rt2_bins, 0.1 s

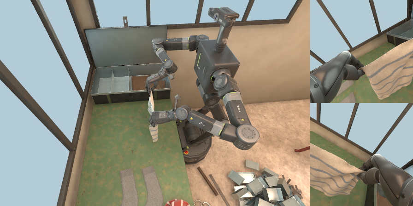R 431 57 1093, 27 24 -93, 96 6 29, 0, tips 14 44 123, 22 50 125, 4 50 127, -13 47 122, -28 49 109. L 432 298 1089, 26 -25 -93, -96 7 -28, 0, tips 14 -44 124, 21 -50 126, 2 -48 125, -13 -47 121, -27 -49 109. Base. Camera 497 860 1933, -8 -63 -77, -99 12 0

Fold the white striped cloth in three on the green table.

0 130 128 119 125 131 124 255 128 128 128 128 128 128 128 128 128 128 128 128 128 128 128 130 129 119 132 131 132 255 128 128 128 128 128 128 128 128 128 128 128 128 128 128 128 128 128 128
